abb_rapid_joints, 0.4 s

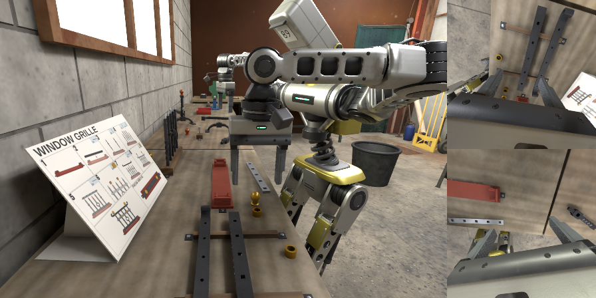R joints 11 119 7 128 -56 86 -144, 285 -325 250, 0 0 -100, 0 -100 0, 110. L joints 121 51 -119 80 -71 90 -87, 497 344 210, 0 0 -100, 93 -35 0, 75. Torso joints 416. Base. Camera 729 725 408, -37 -88 -30, -92 38 1
T_ROB_R: MoveAbsJ [10.8,119.1,6.8,128.4,-56.4,85.9,-143.9], vmax, fine, tool0;
T_ROB_R: g_MoveTo 110.0;
T_ROB_L: MoveAbsJ [120.9,51.0,-119.1,79.9,-70.8,89.7,-86.9], vmax, fine, tool0;
T_ROB_L: g_MoveTo 74.7;
Set_torso [416.4];
Set_base [0.0,0.0,0.0];

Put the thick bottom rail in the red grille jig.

T_ROB_R: MoveAbsJ [10.7,119.1,6.8,128.4,-56.4,85.9,-143.9], vmax, fine, tool0;
T_ROB_L: MoveAbsJ [109.8,48.7,-119.6,77.8,-74.4,79.0,-86.3], vmax, fine, tool0;
T_ROB_L: g_MoveTo 56.4;
